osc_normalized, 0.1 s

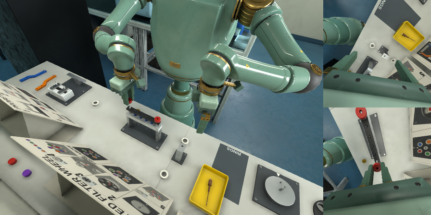R 455 -45 182, -1 0 -100, 100 -4 -1, 21. L 411 229 212, 1 0 -100, 93 37 1, 110. Base. Camera 809 280 642, -61 -31 -73, -50 87 5

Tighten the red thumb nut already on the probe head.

[0.000, 0.000, 0.000, 0.000, 0.000, 0.000, 1.00, 0.000, 0.000, 0.000, 0.000, 0.000, 0.000, -1.00, 0.000, 0.000, 0.000]
